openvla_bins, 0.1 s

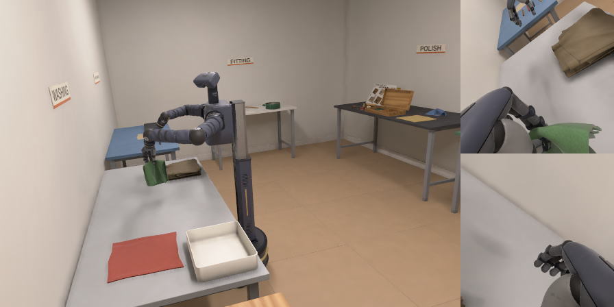R -572 -73 2516, 8 95 29, -98 12 -13, 65, tips 15 7 124, 21 87 125, 4 87 125, -13 87 121, -28 90 109. L -473 54 2042, 7 96 29, 41 23 -88, 5, tips 17 -30 125, 23 -51 126, 7 -50 126, -13 -48 121, -28 -49 109. Base. Camera 835, -8 -95 -29

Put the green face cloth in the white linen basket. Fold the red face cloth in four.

128 128 128 128 128 128 173 128 128 128 128 128 128 128 128 128 128 128 128 128 128 128 134 123 126 128 132 129 0 128 128 128 128 128 128 128 128 128 128 128 128 128 128 128 128 128 128
